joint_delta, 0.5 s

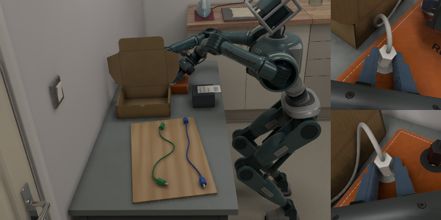R joints 91 20 -97 59 -78 29 -10, 716 -26 870, 61 57 -55, 69 -72 1, 22. L joints 116 -11 -121 82 -108 86 123, 546 -24 875, 72 40 -57, 49 -87 1, 22. Torso joints 230. Base. Camera 360 1827 1730, 11 -87 -49, -99 -9 -7

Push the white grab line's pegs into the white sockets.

R498500504498505512492478 L485503501493514492487478 T497 B500500500
